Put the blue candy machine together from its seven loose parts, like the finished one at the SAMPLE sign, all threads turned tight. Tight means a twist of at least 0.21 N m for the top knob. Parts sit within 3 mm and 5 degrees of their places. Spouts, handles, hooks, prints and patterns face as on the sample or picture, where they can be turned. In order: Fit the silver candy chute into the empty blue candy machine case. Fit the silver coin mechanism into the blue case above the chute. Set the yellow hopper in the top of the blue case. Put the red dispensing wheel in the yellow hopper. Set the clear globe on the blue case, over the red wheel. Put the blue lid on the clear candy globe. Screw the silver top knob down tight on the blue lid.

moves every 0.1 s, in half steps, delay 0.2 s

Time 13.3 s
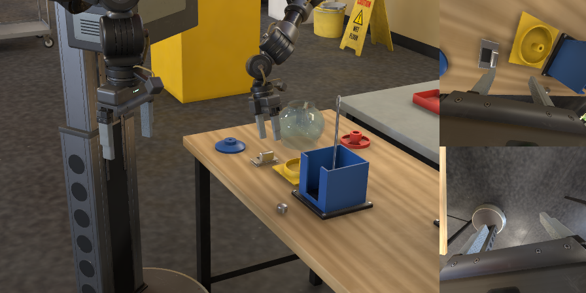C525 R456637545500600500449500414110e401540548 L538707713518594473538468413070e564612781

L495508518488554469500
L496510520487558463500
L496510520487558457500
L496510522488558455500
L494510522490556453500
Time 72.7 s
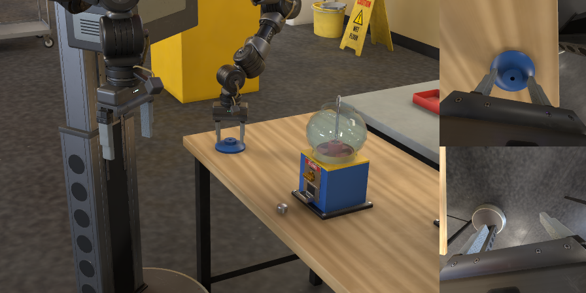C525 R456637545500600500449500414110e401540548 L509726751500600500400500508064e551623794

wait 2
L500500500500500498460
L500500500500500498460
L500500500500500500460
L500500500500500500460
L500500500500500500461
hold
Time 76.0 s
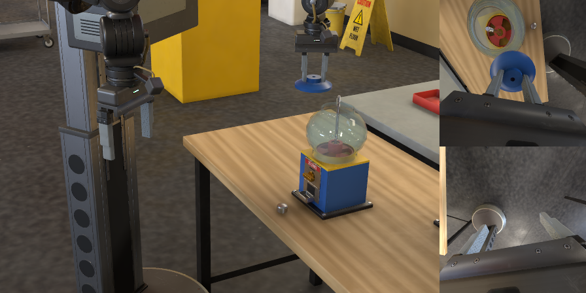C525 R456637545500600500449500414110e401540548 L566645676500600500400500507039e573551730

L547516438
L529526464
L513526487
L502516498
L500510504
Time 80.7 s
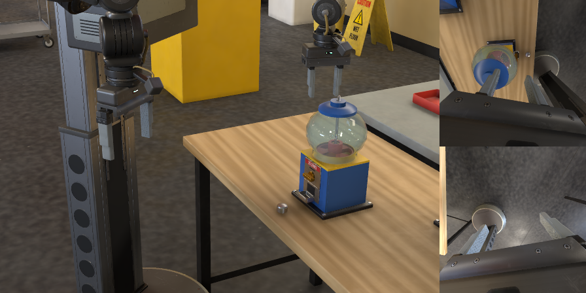C525 R456637545500600500449500414110e401540548 L559654645500600501403501477053e565562701

L437602479500464500500e479578456
L447608486500464500500e479584466
L458614495498464500500e482584476
L470618504498464500500e485594491
L481624513498462500500e486598501
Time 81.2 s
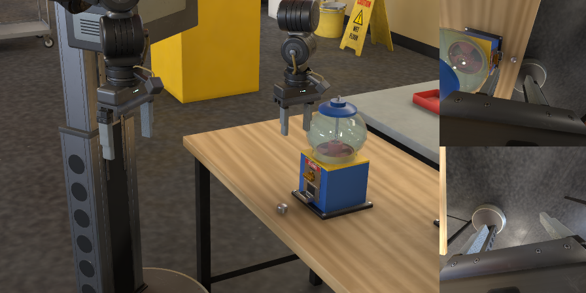C525 R456637545500600500449500414110e401540548 L544678640500600501414501449053e560582691

L488628519500462500500e483604509
L496626522500464500500e479598508
L498620520498468500500e477588508
L498604520498472500500
L499584516498478498500
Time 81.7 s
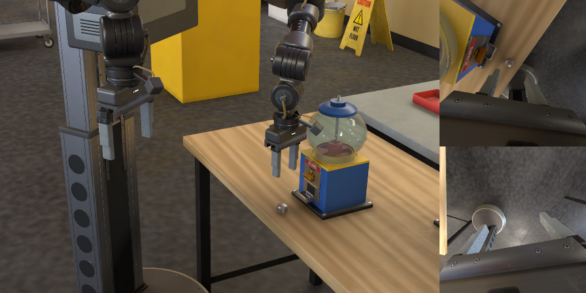C525 R456637545500600500449500414110e401540548 L542708644500600501433500426053e555605692

L499556512500484498500
L500534506500490500500
L500516502
L500506502
hold
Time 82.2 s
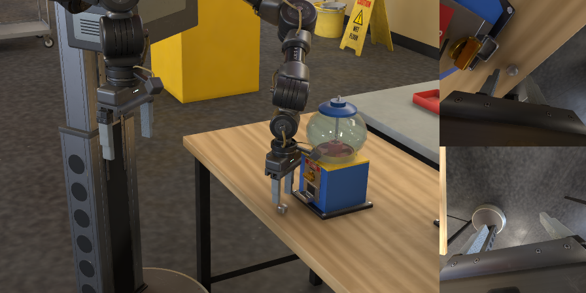C525 R456637545500600500449500414110e401540548 L541721646500600501443500418053e551614693

hold
hold
L500506500
L500516500
L500530500
L502540502
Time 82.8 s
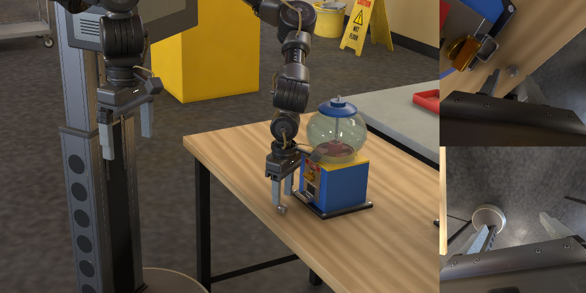C525 R456637545500600500449500414110e401540548 L541723646500600500443500418053e551615693

L500538502
L500526500498500498500
L500512500
hold
hold
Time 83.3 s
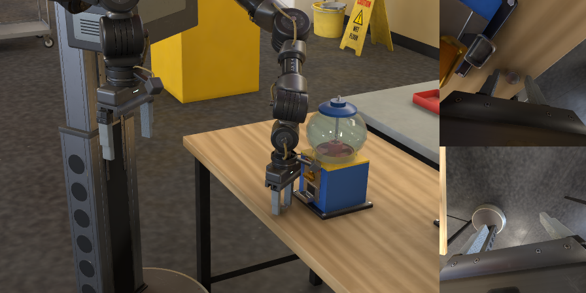C525 R456637545500600500449500414110e401540548 L541730646500600500443500418053e547620692

L500500500
hold
L500500500500500500460
L500500500500500500460
L500500500500500500460
L500500500500500500461
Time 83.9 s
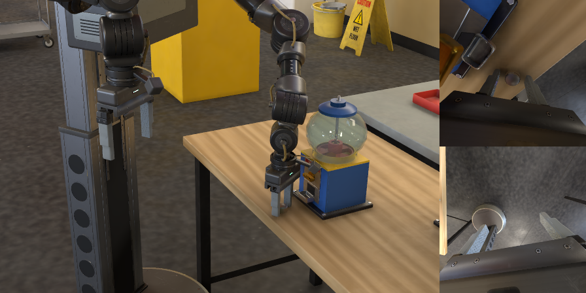C525 R456637545500600500449500414110e401540548 L542730646500600500443500418039e547620693

hold
hold
L500492502
L500482502
L500460494500494500500
L495436484500486502500
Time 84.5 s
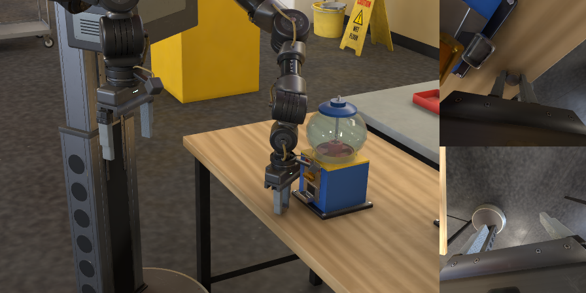C525 R456637545500600500449500414110e401540548 L542729646501600500443500418028e548619693

L491410467500468502500
L486394451500448500500
L488386445502432500500
L494386449502424500500
L505390464502420500500e507446483
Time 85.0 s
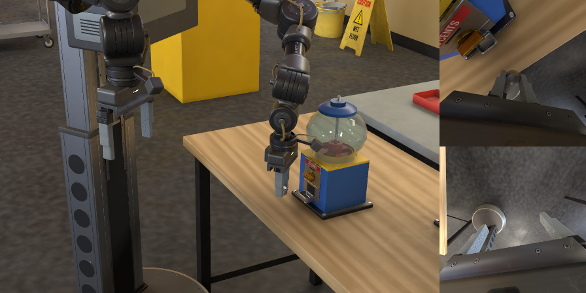C525 R456637545500600500449500414110e401540548 L540708638500600500470500404028e552609690

L516392479500414500500e519424489
L528394496500408500500e528404498
L539398513500402500500e535388511
L548402526500400502500e538386523
L553402534500398502500e539390535
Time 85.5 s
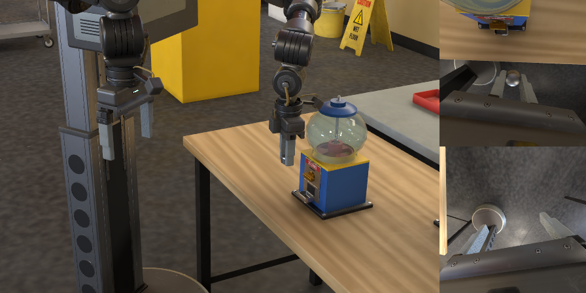C525 R456637545500600500449500414110e401540548 L545681635501600500547500412028e556591688

Re498500500 L557402539500396502500e535400545
L557404543500396500500e528404548
L559404543500396500500e524414550
L559404541500396500500e520416554
L557412541500396502500e514426549
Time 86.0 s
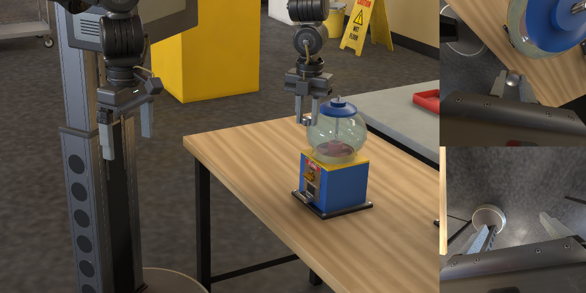C525 R456637545500600500449500414110e401540548 L557660643500600500595499469028e564567699

L557426545500396502500e514442551
L556450549502396502500e516464551
L558476553502396500500e518480554
L552502552500404500500e518498548
L542518548500420500500
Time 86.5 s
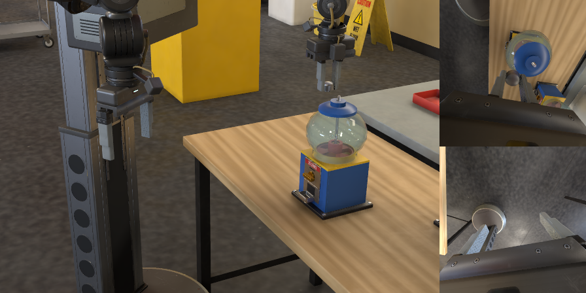C525 R456637545500600500449500414110e401540548 L571645654500600500586500551028e568554711

L530522532500444500500
L517522517500470500500
L506520506500488498500
L500514500
hold
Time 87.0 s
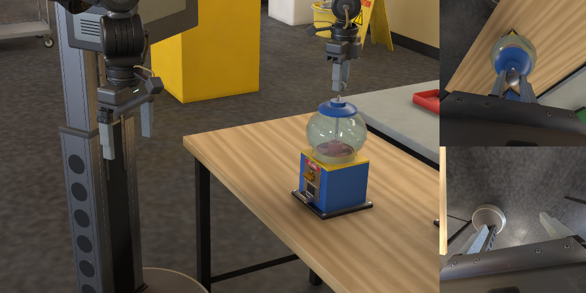C525 R456637545500600500449500414110e401540548 L577649661500600500557500582028e571558718

hold
hold
L500504502500500502500
L498508502502500504500
L498514502
L500518500
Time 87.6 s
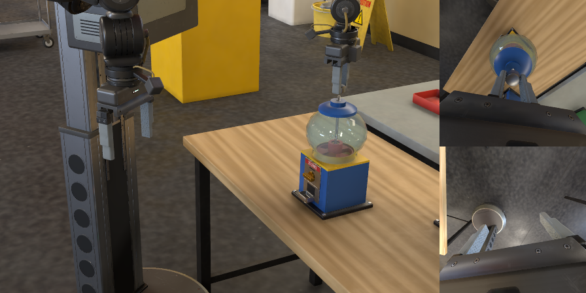C525 R456637545500600500449500414110e401540548 L577651661499600500557500582028e572560717

L500518500
L500516500
L500512500
L498508500
L498506500
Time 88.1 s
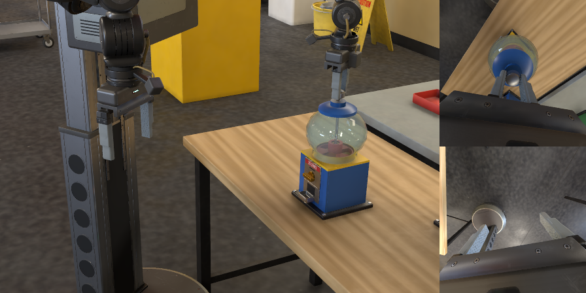C525 R456637545500600500449500414110e401540548 L577655661499600501557499582027e572562716

hold
hold
L498506500500546502500
L498506500500592502500e494480494
L498506500500624502500
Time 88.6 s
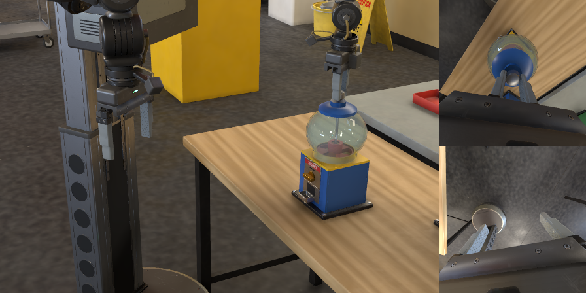C525 R456637545500600500449500414110e401540548 L577655661499600501570500572027e572562716

L498506502500628502500
L498506502500630500500e489472487
L498506502500628500500
L498506502500628500500e494486494
L498506502502628500500
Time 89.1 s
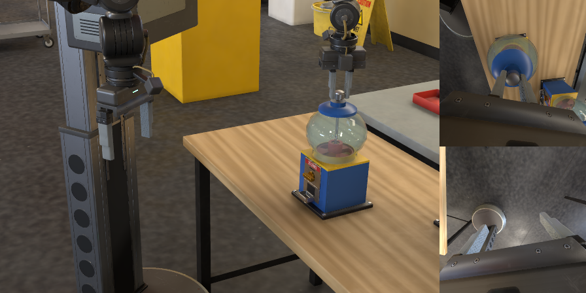C525 R456637545500600500449500414110e401540548 L577655661501600501597500477027e569555713

L500506502502630500500e500502500
L500506502502630500500
L500506502502628500500e504506506
L500504502500628500500
L500504502500628500500e504506504
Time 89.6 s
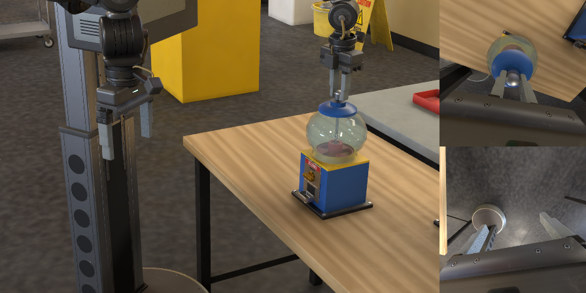C525 R456637545500600500449500414110e401540548 L577655661502600501538500408027e569554713

L500504502500630500500
L500504500500630500500e504506504
L500504500500630498500e504508504
L500504500500628500500
L500504500500628500500e502504502
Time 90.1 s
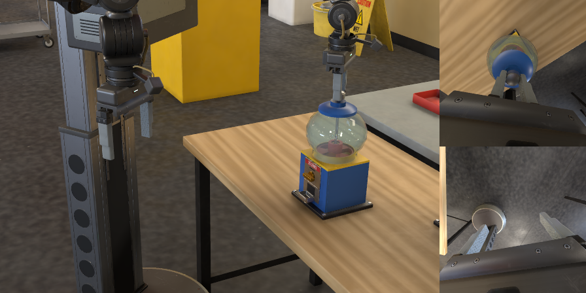C525 R456637545500600500449500414110e401540548 L577655661501600499439500421027e569554715

L500504500500630498500
L500504500500630500500e502506500
L500504500500630500500e500502500
L500504500500628500500e504510502
L500504500500628498500
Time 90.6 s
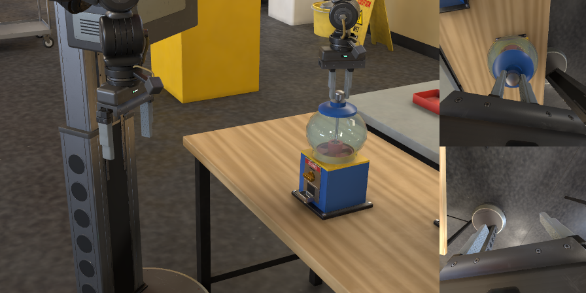C525 R456637545500600500449500414110e401540548 L577655661500600498401500513027e570554715

L500504500500630500500e500504498
L500504500500628500500
L498504500500628500500
L498504500500628500500
L498504500500620500500
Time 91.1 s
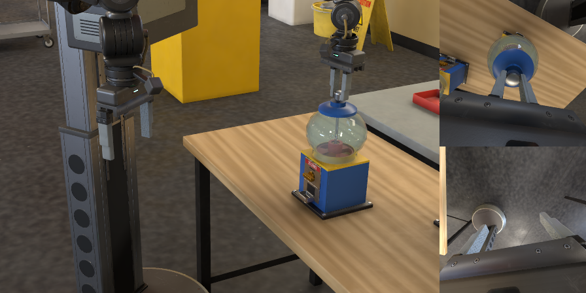C525 R456637545500600500449500414110e401540548 L577655661498600499461500592027e569553714

L498504500500582500500
L498504500500540500500
hold
hold
L498504500500502500513
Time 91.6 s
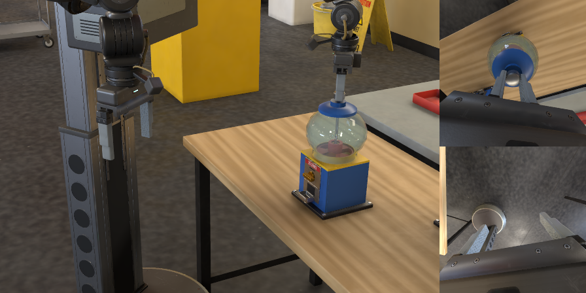C525 R456637545500600500449500414110e401540548 L577655661498600500517500599027e567549711

hold
hold
hold
hold
hold
L500500500498492500500
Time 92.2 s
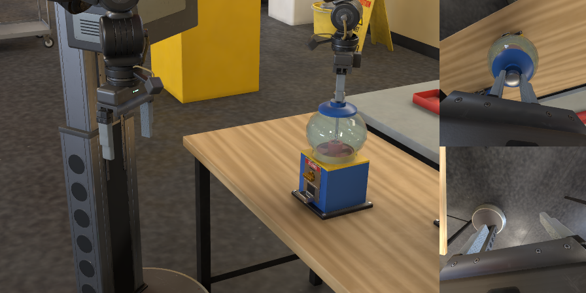C525 R456637545500600500449500414110e401540548 L577655661498600500517500598040e567550711

L500498500498452500500
L500498502500408500500
L502500502500380500500
L502500502500372500500
L500500500500370500500
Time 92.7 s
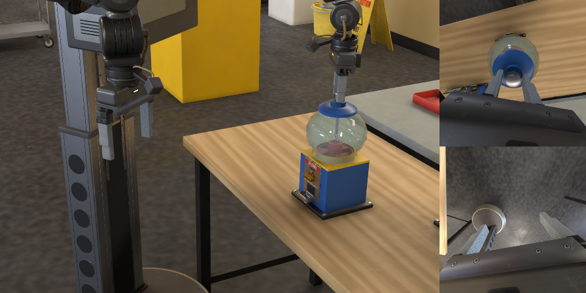C525 R456637545500600500449500414110e401540548 L577655661498600499470500595040e569552714

L500500500500370500500
L500500500502372500500
L500500502502370500500
L500500500500370500500
L500500500500370500500
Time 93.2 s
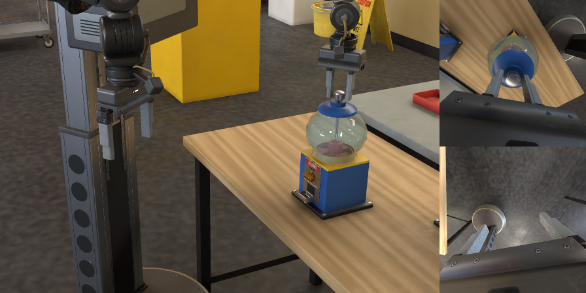C525 R456637545500600500449500414110e401540548 L577655661500600499402500521040e571559717

L500500500500370500500e504518502
L500500502500372500500e500504498
L500500502500372500500
L498498500500372500500e498498496
L500500500500370500500e498498496
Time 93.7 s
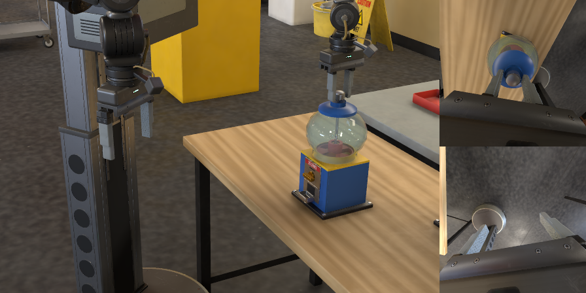C525 R456637545500600500449500414110e401540548 L577655661501600499434500425040e572563718

L500498500500372500500e496490494
L500500500500370502500
L500498500500370502500e498496496
L500500502500370502500
L500498500500372500500e496492494
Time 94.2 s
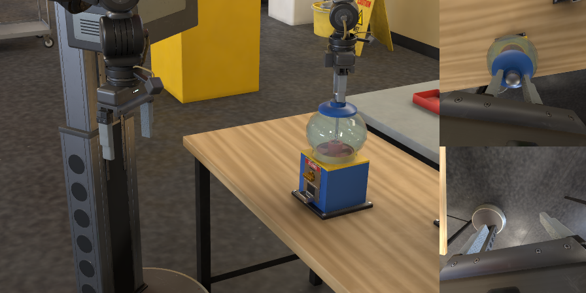C525 R456637545500600500449500414110e401540548 L577655661501600500523500403040e572564717

L498500500500370500500e500502500
L500500500500372500500e496492494
L500500500500372500500
L500500500500372500500e498492498
L500500500500370500500
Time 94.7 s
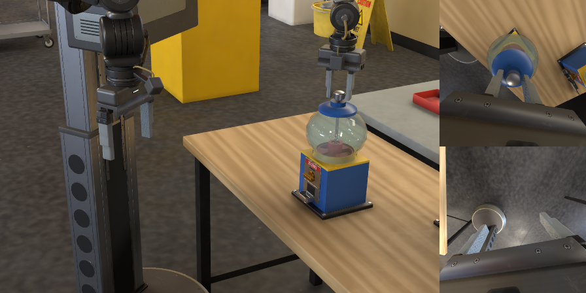C525 R456637545500600500449500414110e401540548 L577655661500600500596500472040e572563717

L500498502500378500460e500500500
L500500502498418500500
hold
L500500500500492500500
hold
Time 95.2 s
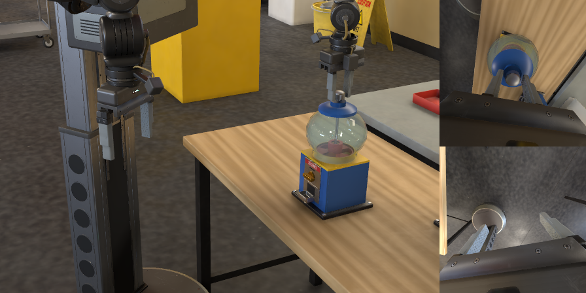C525 R456637545500600500449500414110e401540548 L577655661500600500583500556032e572564718

hold
L500500500500508500500
L500500500500546500500e496484496
L500500500500590500500
L500500500500620500500
